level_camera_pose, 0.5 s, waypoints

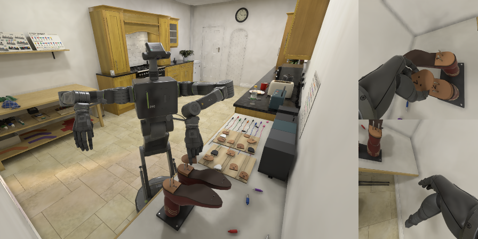R -440 453 687, 0 100 0, 34 0 -94, 96, tips 15 -12 123, 21 106 124, 4 106 125, -13 107 122, -28 104 102. L 48 492 605, 2 100 0, -5 1 100, 37, tips 15 -10 124, 15 -80 125, 6 -45 63, -10 -43 56, -22 -42 51. Base. Camera 778, 0 44 90, 100 0 0
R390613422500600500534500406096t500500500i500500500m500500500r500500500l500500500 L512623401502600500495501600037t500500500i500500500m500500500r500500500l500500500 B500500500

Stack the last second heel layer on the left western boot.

L492627383499600499544501590022t500490499i501509499
